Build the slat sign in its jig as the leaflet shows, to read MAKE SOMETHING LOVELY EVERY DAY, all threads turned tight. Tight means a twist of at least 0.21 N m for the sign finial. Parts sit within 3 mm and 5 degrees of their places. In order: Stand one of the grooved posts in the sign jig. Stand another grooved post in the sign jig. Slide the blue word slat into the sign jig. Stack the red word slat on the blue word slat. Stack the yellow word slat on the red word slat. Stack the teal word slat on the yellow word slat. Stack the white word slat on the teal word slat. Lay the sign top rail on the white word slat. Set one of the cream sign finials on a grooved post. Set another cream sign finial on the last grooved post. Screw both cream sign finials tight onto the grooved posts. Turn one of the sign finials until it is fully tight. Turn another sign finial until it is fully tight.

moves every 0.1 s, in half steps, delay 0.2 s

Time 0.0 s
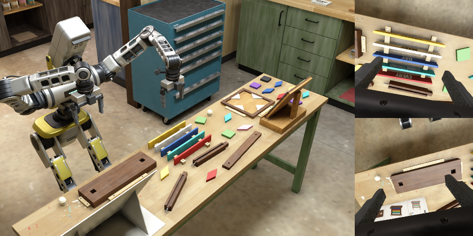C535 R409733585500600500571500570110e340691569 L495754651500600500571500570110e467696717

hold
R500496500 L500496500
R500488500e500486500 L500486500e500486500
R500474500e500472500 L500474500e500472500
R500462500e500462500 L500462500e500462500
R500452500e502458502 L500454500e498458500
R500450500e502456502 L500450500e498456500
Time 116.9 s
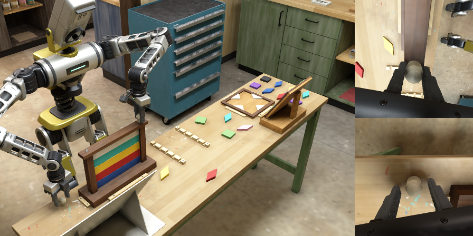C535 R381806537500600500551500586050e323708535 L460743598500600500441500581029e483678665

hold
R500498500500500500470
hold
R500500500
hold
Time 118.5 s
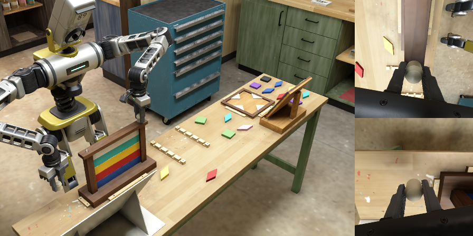C535 R380779536501600500548500588029e312700539 L460743598500600500441500581029e483678665

R543380513500490500500
R558382521500492500500
R566384526500494502500e564450485
R567390528500492502500e574442490
R569396528500490500500e573444496
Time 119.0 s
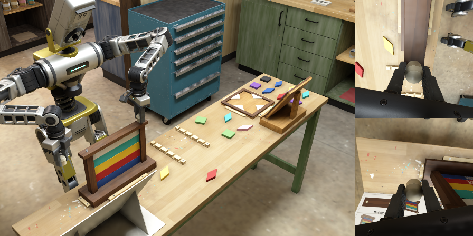C535 R391750539500600500542500591029e317693537 L460743598500600500441500581029e483678665

R567408528502490500500e572448502
R563426527502490500500
R550464522500492500500
R533500514
R515526506500498498500
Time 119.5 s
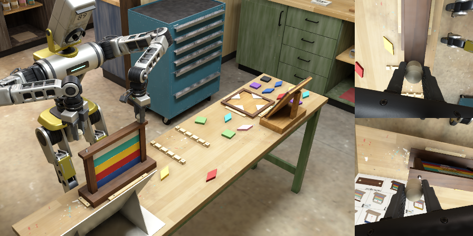C535 R408726546500600500533500594029e336679537 L460743598500600500441500581029e483678665

R504532500
R500526500
R500514500
R500506500
hold
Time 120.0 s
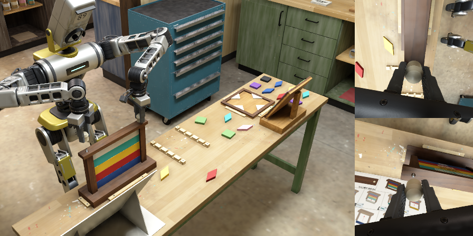C535 R411732547500600500532500595029e340680536 L460743597500600500441500581029e483678665

hold
hold
R500512500
R500524498
R498532498
R498532500
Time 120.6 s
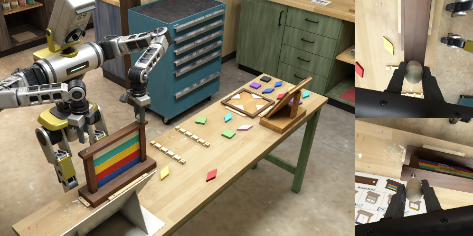C535 R411733547500600500532500595029e340681536 L460743598500600500441500581029e483678665

R500530500
R500528500
R500522500
R500516500
R500508500
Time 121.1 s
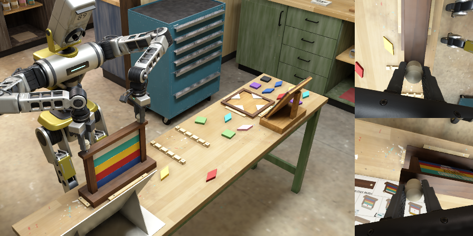C535 R411741547500600500532500595029e340684535 L460743598500600500441500581029e483678665

Re502492502
hold
hold
R502504500 L500506500
R502508500500508500500 L500510500500508500500
